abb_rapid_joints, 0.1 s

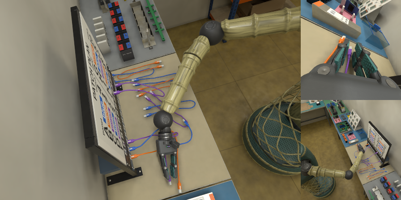R joints 71 39 96 75 -39 -33 91, 954 -69 856, 33 86 -38, 93 -25 26, 19. Torso joints 620. Base. Camera 981 39 1757, -11 -46 -88, -89 43 -12
MoveAbsJ [71.2,38.9,95.8,75.0,-38.9,-33.5,90.8], vmax, fine, tool0;
g_MoveTo 19.3;
Set_torso [619.8];
Set_base [0.0,0.0,0.0];

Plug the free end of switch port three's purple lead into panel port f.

MoveAbsJ [71.1,38.7,95.8,74.8,-38.9,-33.5,90.7], vmax, fine, tool0;
